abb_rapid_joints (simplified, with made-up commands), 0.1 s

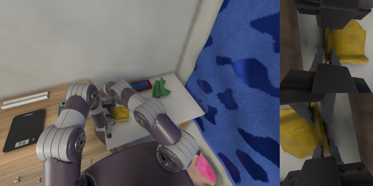R joints -25 66 20 52 1 43 -144, 523 25 24, -2 0 -100, 21 98 -1, 22. L joints -22 50 27 110 3 -41 1, 442 42 29, 52 -18 -83, -32 -95 0, 22. Torso joints 740. Base. Head -20 52. Camera 14 -25 832, 58 -21 -79, -34 -94 0
T_ROB_R: MoveAbsJ [-24.7,66.2,20.1,51.6,0.7,43.3,-143.7], v10, fine, tool0;
T_ROB_R: g_MoveTo 22.3;
T_ROB_L: MoveAbsJ [-22.2,50.2,27.2,109.9,3.0,-40.8,1.1], v10, fine, tool0;
T_ROB_L: g_MoveTo 22.2;
Set_torso [740.3];
Set_base [0.0,0.0,0.0];
Set_head [-20.0,52.0];

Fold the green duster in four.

T_ROB_R: MoveAbsJ [-24.8,63.1,20.3,53.5,0.7,44.2,-143.6], v150, fine, tool0;
T_ROB_L: MoveAbsJ [-21.8,46.6,26.8,112.5,2.7,-39.5,0.9], v150, fine, tool0;
